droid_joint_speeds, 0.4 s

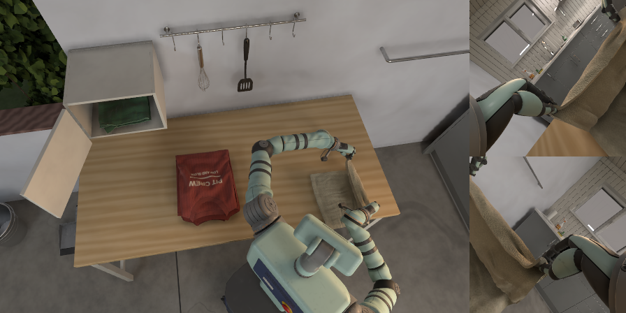R joints 50 15 -55 106 30 -126 118, 505 -12 960, 40 -8 -91, 89 -19 41, 0, tips 13 35 103, 19 45 105, 7 44 104. L joints 55 59 -53 78 119 -32 -32, 626 224 960, 29 -29 -91, -65 64 -41, 0, tips 15 -37 105, 19 -44 106, 3 -39 105. Torso joints 284. Base. Camera -251 11 2335, 29 36 -89, 78 -63 0

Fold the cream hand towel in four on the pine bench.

[-0.14, -0.09, -0.36, -0.03, -0.37, -0.04, 0.27, 1.00, 0.000, 0.000, 0.000, 0.000, 0.000, 0.000, 0.000, 0.000, 0.000, -0.55, -0.01, 0.41, 0.17, 0.21, 0.12, -0.58, 1.00, -0.006, 0.029, 0.021, 0.004, -0.020, 0.014, -0.001, -0.010, 0.005, -0.001, 0.000, 0.000, 0.000]
